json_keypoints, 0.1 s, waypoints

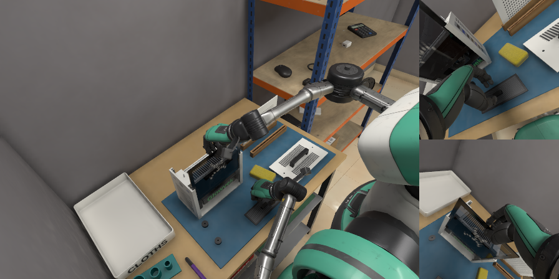R 500 56 301, 14 2 -99, 97 19 14, 0, tips 16 42 123, 21 56 124, 3 52 125, -12 49 121, -27 53 109. L 357 -37 70, 0 0 -100, -100 4 0, 29, tips 15 -25 124, 24 -69 125, 6 -69 126, -10 -40 66, -21 -39 60. Base. Camera 67 414 957, 54 -43 -72, -69 -71 -10
{"right": {"points": [483.2, 54.0, 420.0, 490.3, 54.1, 299.8, 509.7, 58.0, 302.6], "thumb": [15.6, 42.2, 122.8], "index": [21.3, 56.3, 124.3], "middle": [2.9, 52.2, 125.4], "ring": [-12.2, 49.4, 120.6], "little": [-27.2, 53.4, 109.2]}, "left": {"points": [357.9, -37.4, 190.2, 332.9, -36.3, 70.3, 382.0, -38.3, 70.1], "thumb": [15.1, -24.7, 124.0], "index": [23.8, -69.0, 125.2], "middle": [6.5, -68.7, 125.5], "ring": [-9.8, -40.0, 66.2], "little": [-21.5, -39.1, 59.9]}, "base": [0.0, 0.0, 0.000]}

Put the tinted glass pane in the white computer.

{"right": {"points": [482.3, 44.7, 367.1, 489.2, 54.2, 247.3, 508.7, 57.8, 250.4], "thumb": [12.6, 72.2, 105.8], "index": [19.5, 35.8, 113.9], "middle": [5.0, 38.4, 117.0], "ring": [-10.9, 43.5, 117.7], "little": [-27.0, 53.4, 109.2]}, "left": {"points": [357.4, -38.0, 190.4, 332.4, -36.8, 70.5, 381.6, -38.8, 70.4], "thumb": [15.2, -26.0, 123.5], "index": [23.8, -68.3, 125.4], "middle": [6.6, -68.7, 125.4], "ring": [-9.2, -40.1, 66.1], "little": [-21.6, -38.5, 60.3]}, "base": [0.0, 0.2, 0.000]}
